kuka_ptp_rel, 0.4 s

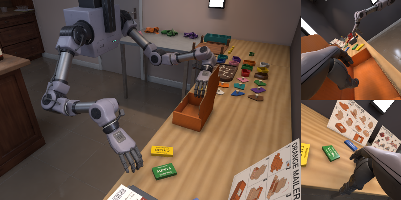R joints 7 45 100 31 -65 28, 532 -519 908, 10 4 -99, 95 -31 8, 89, tips 15 -5 125, 25 98 125, 5 99 125, -15 99 121, -38 96 106. L joints 49 -6 61 52 -95 -69, 638 40 943, 3 -34 -94, -8 94 -34, 47, tips 15 -16 124, 23 -78 125, 5 -78 125, -14 -78 122, -35 -78 109. Torso joints 439. Base. Camera 884 -1039 1551, -39 77 -51, 89 45 0

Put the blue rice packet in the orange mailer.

R: PTP_REL {A1 0.09, A2 -0.32, A3 0.06, A4 -0.23, A5 -0.14, A6 -0.01}
R: GRIP(88.8)
L: PTP_REL {A1 0.09, A2 0.16, A3 -0.08, A4 0.07, A5 -0.08, A6 -0.06}
SET_base({forward -4.9, left -60.2, turn_left 8.86})
